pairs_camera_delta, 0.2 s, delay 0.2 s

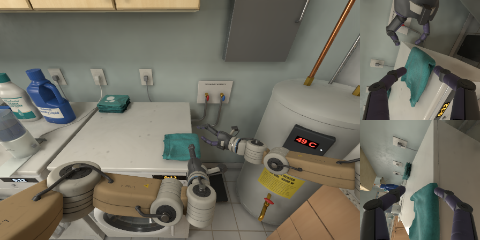R 101 59 667, -70 -22 68, 33 74 59, 57, tips 0 -37 146, 0 36 146. L 63 139 552, 8 -20 98, 38 91 16, 54, tips 0 36 146, 0 -35 147. Base. Head -3 36. Camera 492, 0 -81 -58

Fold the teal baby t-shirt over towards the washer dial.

R: position x=+0 y=+19 z=+13 rotation rx=+0.4 ry=-2.2 rz=+4.9 grip=+1 thumb thumb_x=+0 thumb_y=+0 thumb_z=+0 index index_x=+0 index_y=+0 index_z=+0 | L: position x=+4 y=+15 z=+10 rotation rx=+2.2 ry=-0.6 rz=+7.2 grip=+2 thumb thumb_x=+0 thumb_y=+1 thumb_z=+0 index index_x=+0 index_y=+0 index_z=+0 | base forward=+0 left=+0 turn_left=+0.0
